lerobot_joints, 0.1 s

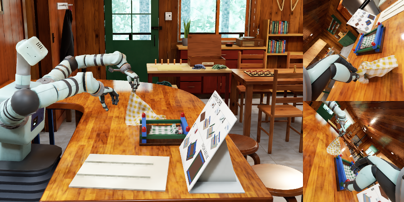R joints 107 84 -76 124 113 -40 25, 473 -97 1201, 20 30 -93, 54 76 36, 36, tips 13 15 105, 18 64 106, 3 64 105. L joints 94 102 -79 93 143 -62 -11, 540 405 1163, 13 -8 -99, -82 55 -16, 0, tips 12 -37 104, 18 -41 105, 4 -33 102. Torso joints 263. Base. Camera 695 -1695 1626, -3 97 -24, 100 3 0
{"right_j1.pos": 107.4, "right_j2.pos": 84.4, "right_j3.pos": -76.1, "right_j4.pos": 123.7, "right_j5.pos": 113.2, "right_j6.pos": -40.3, "right_j7.pos": 25.3, "right_grip.pos": 45, "right_thumb_x.pos": 12.9, "right_thumb_y.pos": 15.2, "right_thumb_z.pos": 104.9, "right_index_x.pos": 17.7, "right_index_y.pos": 64.0, "right_index_z.pos": 105.6, "right_middle_x.pos": 3.2, "right_middle_y.pos": 63.9, "right_middle_z.pos": 105.3, "left_j1.pos": 94.2, "left_j2.pos": 101.9, "left_j3.pos": -78.5, "left_j4.pos": 92.7, "left_j5.pos": 142.7, "left_j6.pos": -61.9, "left_j7.pos": -10.7, "left_grip.pos": 0, "left_thumb_x.pos": 11.8, "left_thumb_y.pos": -37.0, "left_thumb_z.pos": 104.1, "left_index_x.pos": 18.3, "left_index_y.pos": -41.1, "left_index_z.pos": 105.2, "left_middle_x.pos": 3.7, "left_middle_y.pos": -33.4, "left_middle_z.pos": 102.3, "t1.pos": 263.1, "forward.pos": 0.0, "left.pos": 0.0, "turn_left.pos": 0.0}

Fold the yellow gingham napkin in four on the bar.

{"right_j1.pos": 107.4, "right_j2.pos": 84.4, "right_j3.pos": -76.1, "right_j4.pos": 123.7, "right_j5.pos": 113.2, "right_j6.pos": -40.4, "right_j7.pos": 25.3, "right_grip.pos": 45, "right_thumb_x.pos": 12.8, "right_thumb_y.pos": 15.4, "right_thumb_z.pos": 104.9, "right_index_x.pos": 17.8, "right_index_y.pos": 64.0, "right_index_z.pos": 105.7, "right_middle_x.pos": 3.2, "right_middle_y.pos": 64.0, "right_middle_z.pos": 105.3, "left_j1.pos": 95.4, "left_j2.pos": 102.7, "left_j3.pos": -75.8, "left_j4.pos": 93.0, "left_j5.pos": 147.6, "left_j6.pos": -65.4, "left_j7.pos": -12.3, "left_grip.pos": 0, "left_thumb_x.pos": 16.2, "left_thumb_y.pos": -63.7, "left_thumb_z.pos": 89.9, "left_index_x.pos": 14.8, "left_index_y.pos": -19.7, "left_index_z.pos": 93.4, "left_middle_x.pos": 5.0, "left_middle_y.pos": -28.7, "left_middle_z.pos": 98.9, "t1.pos": 263.1, "forward.pos": 0.2, "left.pos": -0.2, "turn_left.pos": 0.0}
